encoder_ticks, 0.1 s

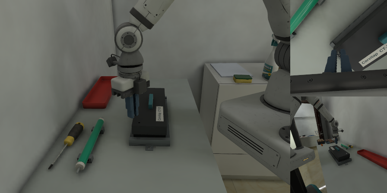R joints -73 31 109 0 41 -133, 209 483 105, 0 0 -100, 44 -90 0, 8. Torso joints 549. Base. Camera -323 661 422, 84 -35 -43, -39 -92 -2
1219,2396,3284,2050,2514,532,8,549,0,0,2048

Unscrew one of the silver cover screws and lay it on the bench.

1221,2414,3250,2051,2528,862,0,549,0,0,2048
